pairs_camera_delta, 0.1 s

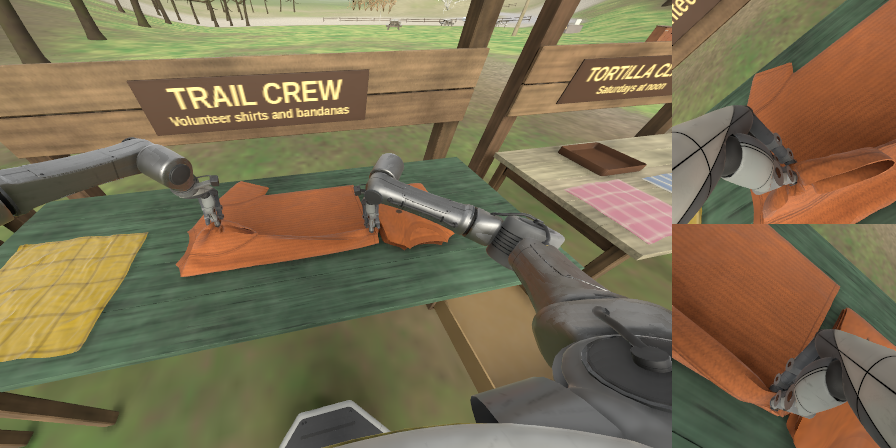R 120 12 787, 8 93 37, -18 -35 92, 0, tips 17 43 136, 26 56 136, 9 59 137, -11 51 132. L -370 -9 705, 5 85 52, 19 50 -84, 0, tips 17 -44 135, 26 -58 137, 4 -55 135, -11 -52 132. Base. Head -12 45. Camera 1445, 0 -70 -71

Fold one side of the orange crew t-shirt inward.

R: position x=-1 y=-2 z=+6 rotation rx=-1.0 ry=+0.1 rz=-0.1 thumb thumb_x=+6 thumb_y=+44 thumb_z=-24 index index_x=-6 index_y=-24 index_z=-12 middle middle_x=-3 middle_y=-15 middle_z=-7 ring ring_x=+0 ring_y=+1 ring_z=+0 | L: position x=-4 y=-4 z=+19 rotation rx=-0.6 ry=+0.0 rz=+0.0 grip=+1 thumb thumb_x=+6 thumb_y=-42 thumb_z=-23 index index_x=-6 index_y=+25 index_z=-13 middle middle_x=+1 middle_y=+12 middle_z=-7 ring ring_x=+0 ring_y=-1 ring_z=+0 | base forward=+0 left=+0 turn_left=+0.0 | head pan=-0.1 tilt=-0.1
